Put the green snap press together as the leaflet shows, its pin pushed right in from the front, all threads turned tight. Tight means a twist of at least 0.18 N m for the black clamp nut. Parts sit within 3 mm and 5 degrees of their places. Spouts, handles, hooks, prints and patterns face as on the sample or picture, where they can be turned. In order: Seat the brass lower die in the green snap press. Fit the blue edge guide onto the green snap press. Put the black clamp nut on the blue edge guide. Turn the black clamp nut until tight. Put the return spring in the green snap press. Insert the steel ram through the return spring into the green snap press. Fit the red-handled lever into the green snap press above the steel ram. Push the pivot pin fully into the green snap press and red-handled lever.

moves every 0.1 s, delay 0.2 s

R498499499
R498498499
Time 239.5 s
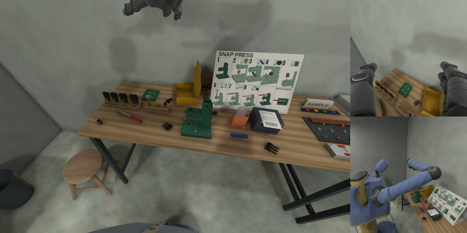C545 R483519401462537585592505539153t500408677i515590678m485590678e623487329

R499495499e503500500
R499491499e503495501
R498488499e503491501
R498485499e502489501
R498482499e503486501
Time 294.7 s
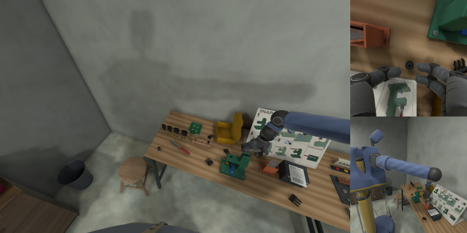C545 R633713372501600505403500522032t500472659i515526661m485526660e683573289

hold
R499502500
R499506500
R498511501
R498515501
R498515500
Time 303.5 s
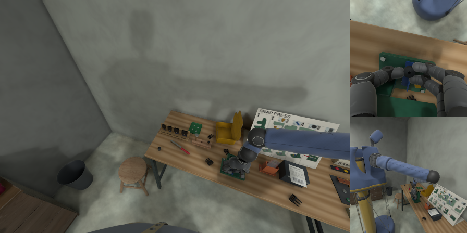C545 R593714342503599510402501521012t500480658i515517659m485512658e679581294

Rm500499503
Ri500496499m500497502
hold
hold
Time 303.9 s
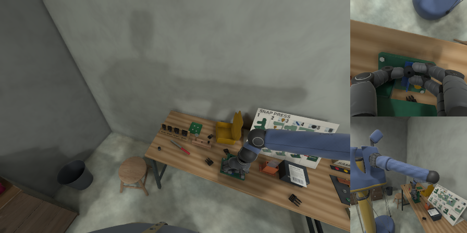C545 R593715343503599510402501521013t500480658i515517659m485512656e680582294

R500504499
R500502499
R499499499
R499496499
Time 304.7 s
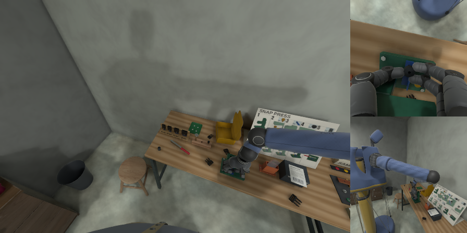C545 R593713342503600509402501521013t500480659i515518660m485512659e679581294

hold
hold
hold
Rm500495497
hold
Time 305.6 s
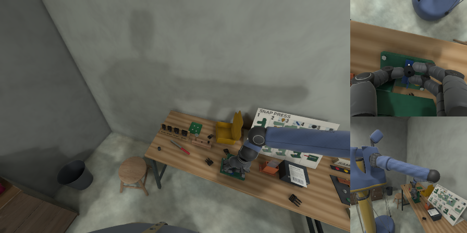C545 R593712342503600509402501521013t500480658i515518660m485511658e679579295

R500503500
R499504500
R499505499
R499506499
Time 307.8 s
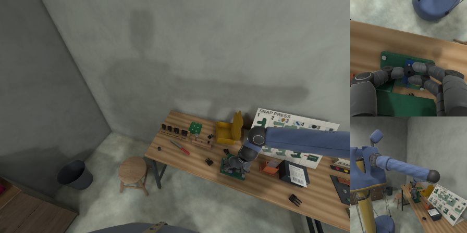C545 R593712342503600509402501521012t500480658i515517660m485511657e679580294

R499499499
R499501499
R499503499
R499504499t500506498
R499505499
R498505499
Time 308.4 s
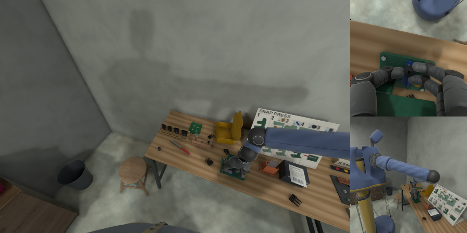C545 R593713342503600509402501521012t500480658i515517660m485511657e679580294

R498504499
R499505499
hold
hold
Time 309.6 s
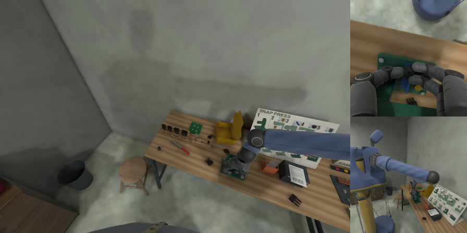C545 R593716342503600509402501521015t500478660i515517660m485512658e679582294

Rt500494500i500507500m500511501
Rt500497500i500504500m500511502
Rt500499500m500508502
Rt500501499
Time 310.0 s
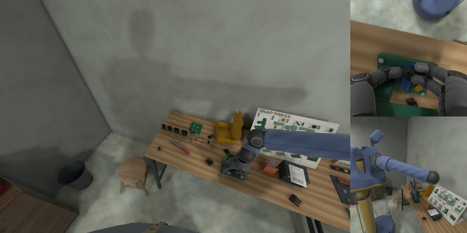C545 R593716342503600509402501521026t500473659i515523660m485519658e679582294

hold
hold
Rt500501500
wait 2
R497497501501500499500t500492500i500509500m500509500
R494496502502501499500t500487506i500517511m500517511
R494496502504502499500t500482515i500523518m500523518e502499499
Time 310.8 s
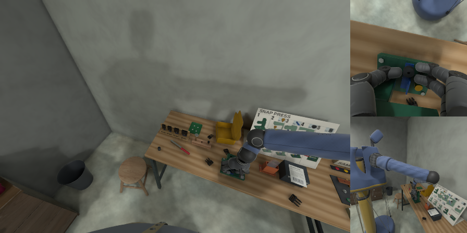C545 R593716342503600509402501521028t500474658i515524660m485524660e679582294

R495496502506503499500t500480517i500518516m500518516e503500496
R496495502508505499500i500515511e505502492
R496497502509505498500i500518507m500504502e503505494
R495497504510506498500t500494502i500521506m500502501e502506495
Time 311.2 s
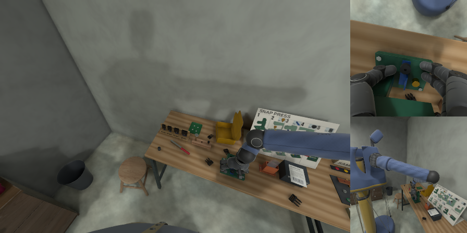C545 R591714344504599515403500524064t500456671i515536672m485547676e679582295

R494497505510506498500t500492501i500515504m500498500
R494498506509505498500t500498500i500503501m500488499
R492499506507504499500t500515499i500493498m500479497
R492500505t500519498i500492498m500481497
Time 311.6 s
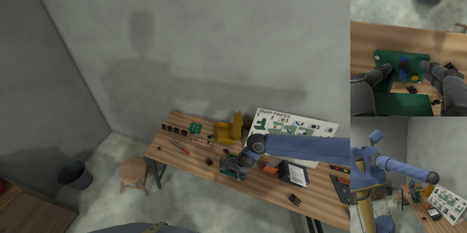C545 R590712345506596526405498530075t500446677i515536677m485550678e680583293

R494499503t500501499i500513501m500510501
R495500503t500493500
R495502503t500490500
R492501500t500496500
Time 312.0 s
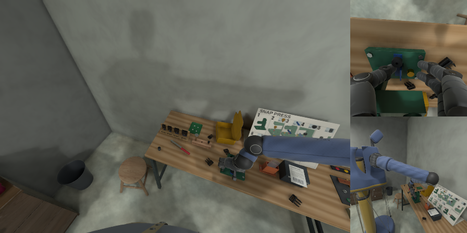C545 R588712347508594533406497534051t500458676i515531676m485531675e678585294

R489500497
R492499492
R495499487
R493499485t500504500
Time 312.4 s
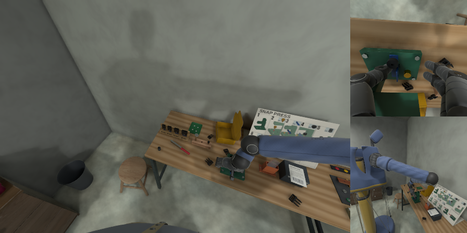C545 R585713348509594533406497534081t500446676i515550678m485550678e676587298

R489499486t500506500e497502503
R484499491500501500500t500509500
R481498497t500511500
R480498505t500514500
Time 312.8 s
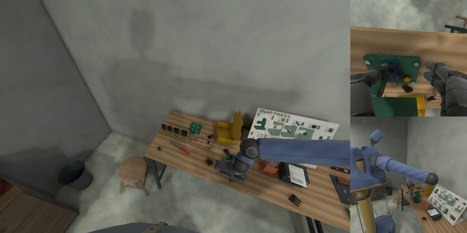C545 R583713343509594533406497534087t500441676i515550678m485550678e675587298

R481498513t500517500
R488498520t500519500
R495498521t500515500
R493499514
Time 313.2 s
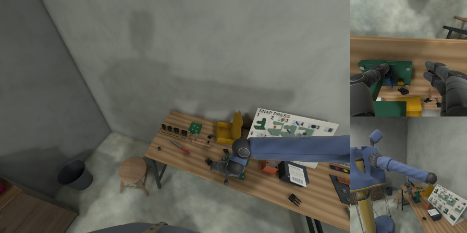C544 R576713343509594532407497537083t500444676i515550678m485550678e669590307

R488499498t500496500e494501506
R496497479t500492500e504499495
R511497466t500490500
R531497476
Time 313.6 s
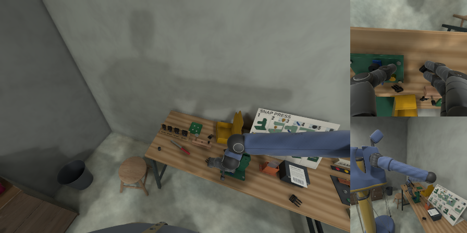C545 R573713347509594532407497535070t500457676i515550678m485550678e666590310

R542499497t500497500
R529500520
R507500533e500493502
R492500524
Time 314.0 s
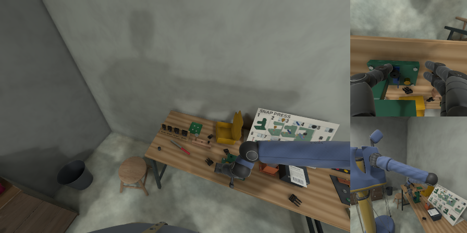C545 R585712339509594533406497535080t500448676i515550678m485550678e678587295

R488499505
R491498491
R496499485t500502500
R495499483t500505500
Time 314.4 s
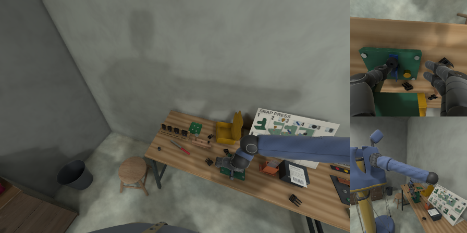C545 R585713348509594533406497535082t500446676i515550678m485550678e676586298

R490498486t500507500
R484498491t500509500
R480499497t500511500
R479499505t500514500
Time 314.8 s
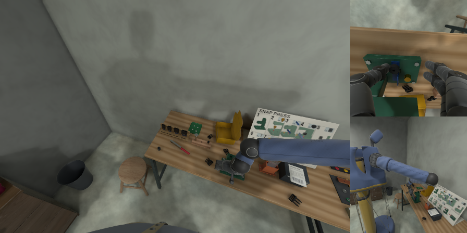C545 R584713344509594533406497534086t500442676i515550678m485550678e675588298

R481498513t500517500e487500518
R488497519t500520500
R493497522t500522500
R490497520t500524500
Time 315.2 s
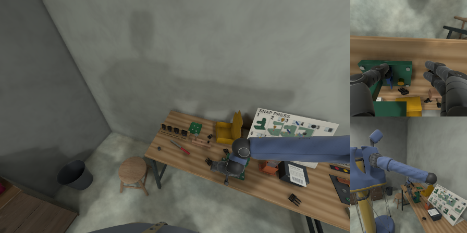C544 R577713343510594532407497537091t500437676i515550678m485550678e669590307

R489498511t500516499
R497499482t500497500
R511496465t500490501
R530497474t500488501e535493454
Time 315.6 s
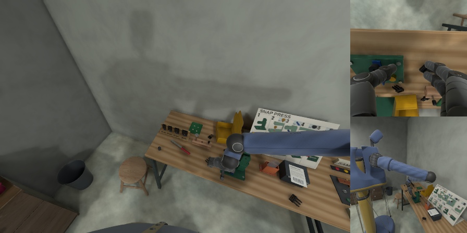C545 R574713348510594532407497538069t500458676i515550678m485550678e666590311

R541498493e537487448
R528499502e525490463
R508499502
hold
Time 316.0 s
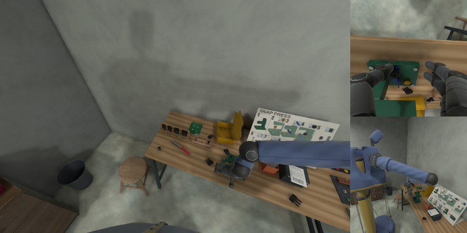C545 R585712339509594533406497535079t500449677i515550678m485550678e677587296

hold
R499499517
R499499531
R494499522
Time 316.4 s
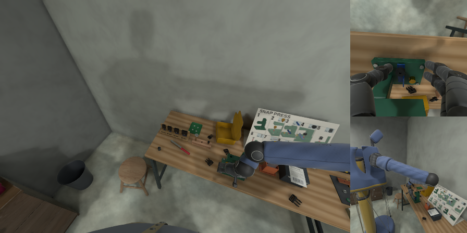C545 R587713339509594533406497535080t500448677i515550678m485550678e679586292

R489499504
R491499492
R495499486e502501496
R494499484t500504500e501500498
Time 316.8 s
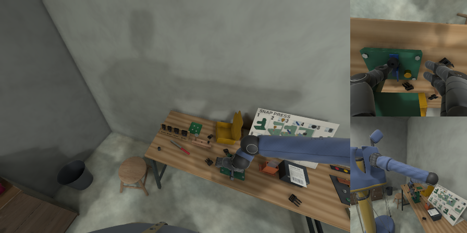C545 R585713348509594533406497535081t500447677i515550678m485550678e676587297

R490498486t500506500
R484498491t500508500
R480499497t500510500
R479498506t500514500
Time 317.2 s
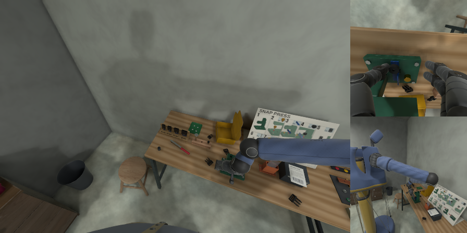C545 R583713343509594533406497534087t500441677i515550678m485550678e675587298

R481498513t500517500
R488498519t500520499
R494498522t500522499
R490497520t500524499
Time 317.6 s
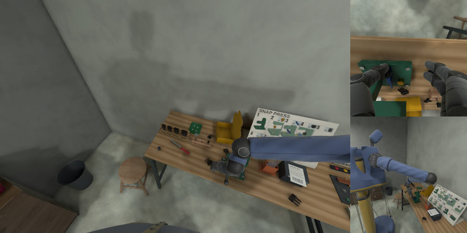C544 R576713343510594532407497537091t500437676i515550678m485550678e669590307

R489497512t500518499
R497499482t500498501e508500489
R512496466t500490501e522498471
R531497475t500488501e535493453
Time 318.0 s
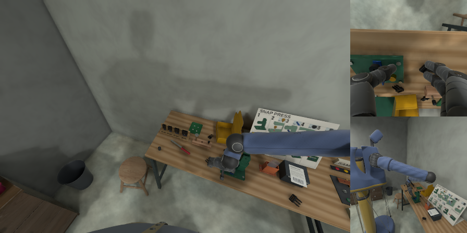C545 R573713347510594532407497537068t500460675i515550678m485550678e666590310

R541498495e537488448
R528499519e520490471
R507500534e501495499
R493500525e494499510
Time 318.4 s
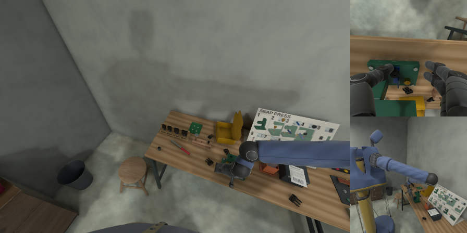C545 R585712339509594533406497535078t500449676i515550678m485550678e677587296

R488499505
R491498490
R496499484
R495499482
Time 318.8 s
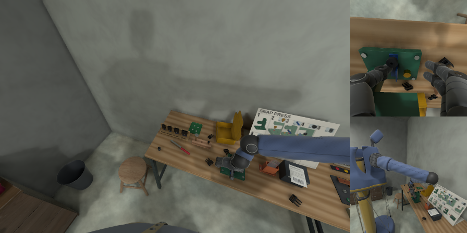C545 R585713348509594533406497535081t500447676i515550678m485550678e676586298

R490498486t500506500
R484499491t500508501
R480499497t500510501
R479498505t500513500
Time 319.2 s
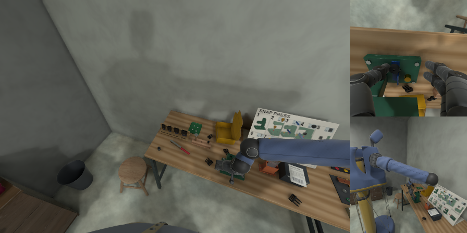C545 R583712343509594533406497534086t500442676i515550678m485550678e675588298

R481498513t500517500e487500518
R487498519t500521500
R493498522t500522500
R489497520t500527500
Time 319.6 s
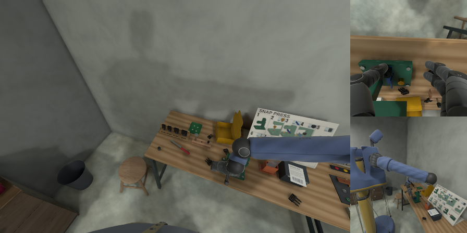C544 R577713343510594532407497537091t500437676i515550678m485550678e669590307

R487497513t500527499
R495496496t500531498
R511499472t500507499
R532497474t500490501e539492448
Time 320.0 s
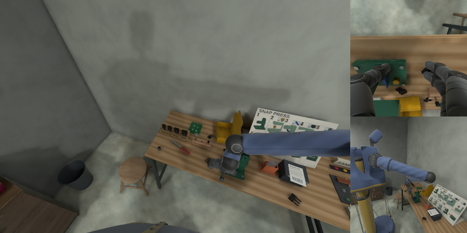C544 R573712347511594532409497540076t500452677i515550678m485550678e664590313

R542497490t500485502e540486444
R528498499t500488501
Rt500492500
R498499502t500497500
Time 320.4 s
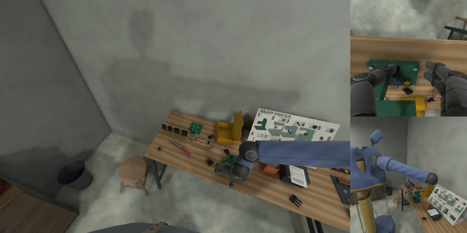C545 R585712339510594533407497535073t500455676i515550678m485550678e677587295

Rt500499500
R499499502
R499499516
R498499529
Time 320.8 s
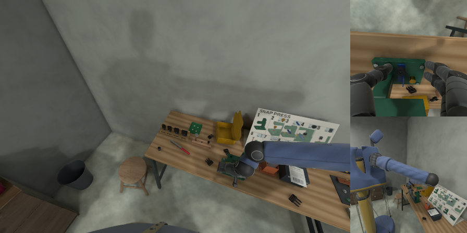C545 R587712340509594533406497535080t500448677i515550678m485550678e679587292

R493500521
R489499505
R491498492t500501500e499500502
R495499486
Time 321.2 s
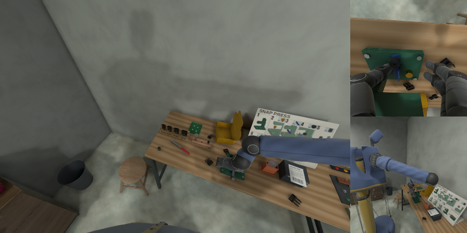C545 R586713348509594533406497535081t500447677i515550678m485550678e676587297

R494499484t500506500
R490498486
R484498490t500509500
R480499496t500512500
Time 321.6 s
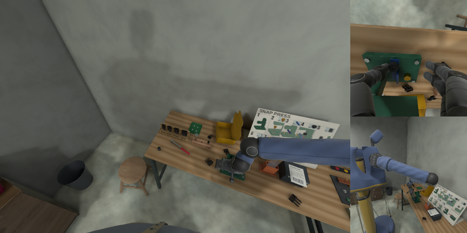C545 R584713344509594533406497534086t500442677i515550678m485550678e676587297

R480499505t500515500
R481498514t500517500
R488497520t500519499e492498511
R493497522t500523499e498494505
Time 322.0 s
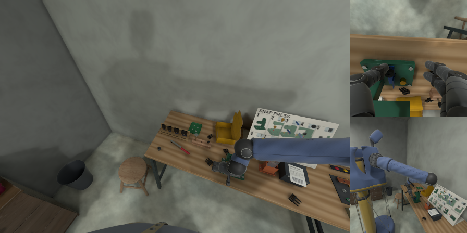C545 R578713342509594532407497536090t500438676i515550678m485550678e671590304

R489497520t500527499e498498503
R488497513t500522499e498500502
R498500483t500500501
R513496466t500490501
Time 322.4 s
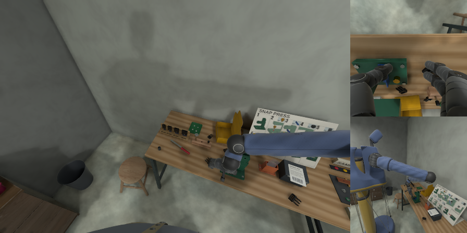C544 R574712348510594532408497539074t500454676i515550678m485550678e666590312

R531496474t500487501
R541498495e536487449
R528499519
R507500534
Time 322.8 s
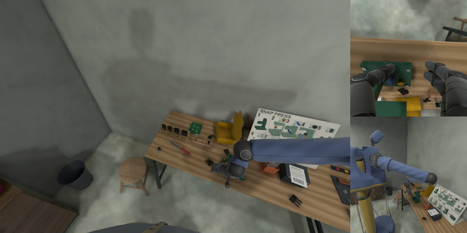C545 R580712338509594533406497535076t500452676i515550678m485550678e674589300

R493500525
R488499505
R491498491
R496499484
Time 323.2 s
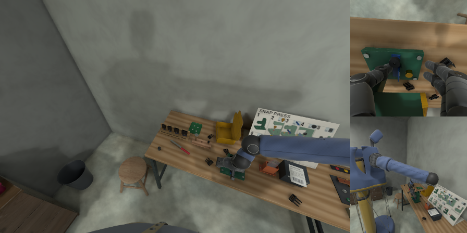C545 R586713349509594532406497535080t500448676i515550678m485550678e676586297

R494499482t500504500
R490498486t500506500
R484498491t500508500e492501511
R480499497t500510500e488503516
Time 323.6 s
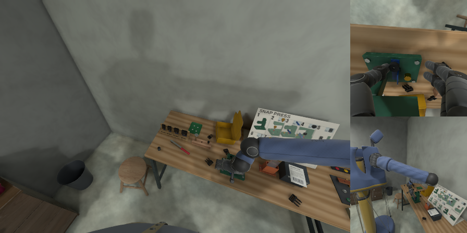C545 R584713344509594533406497534086t500442676i515550678m485550678e676588297

R479499506t500513500e487504517
R481498513t500517501
R488497519t500520501
R495498521t500517500
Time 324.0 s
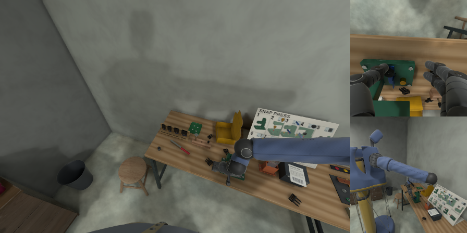C545 R578713342509594532407497536091t500437676i515550678m485550678e671589304

R493499517t500513500
R489500499t500498500
R496497479t500493500
R511497466t500490500
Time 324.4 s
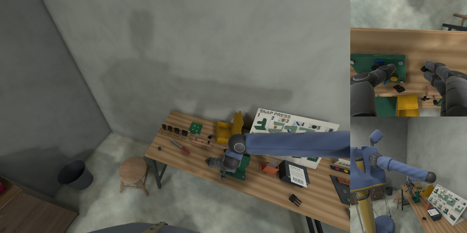C545 R575713348510594532407497536071t500456677i515550678m485550678e667590309

R530498476e533492456
R541499493t500497500
R528498502
R508499502
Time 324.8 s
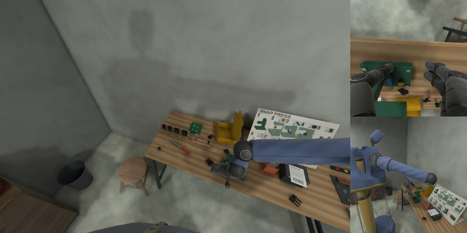C545 R580712339509594533406497535079t500449677i515550678m485550678e674589300

hold
hold
R499498517
R499499531
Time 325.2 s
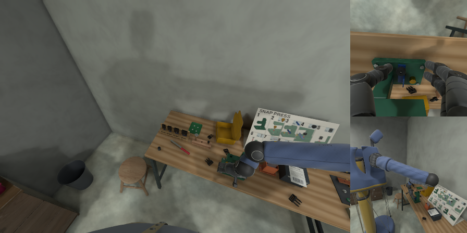C545 R587712340509594533406497535080t500448677i515550678m485550678e679587293

R494500522
R489499505e493501510
R490498494e497500504
R495499491
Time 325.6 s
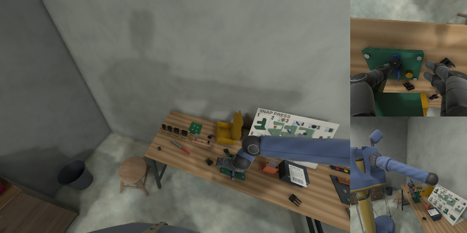C545 R586713348509594533406497535080t500448677i515550678m485550678e677587296

R497499490t500504500
R496499490t500506500
R495499491t500507500
R494498492t500508500
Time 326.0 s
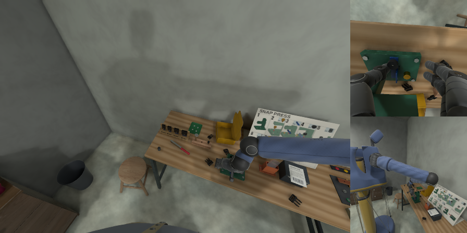C545 R584713346509594533406497534085t500443677i515550678m485550678e676587297

R492499492t500510499
R491499493t500511499
R490498494t500514499
R488498495t500516499
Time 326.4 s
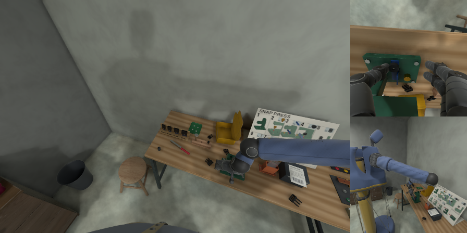C545 R584713344509594533406497534087t500441677i515550678m485550678e675588297

R486498497t500518499
R486498499t500521499
R488498500t500524499
Rt500526499
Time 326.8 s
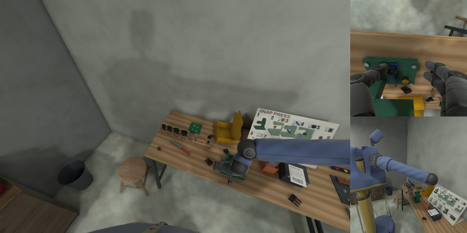C545 R581713342509594533406497534090t500438676i515550678m485550678e673589300

Rt500524499
R497498506t500523498
Rt500523498
R492498508t500523498
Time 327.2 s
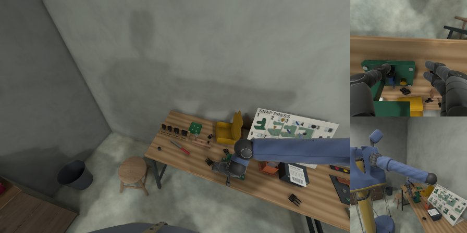C545 R579713341510594532407497536084t500444676i515550678m485550678e672590303

R488497511t500523498
R488497513t500524498
R489497514t500526498
R491497513t500529498
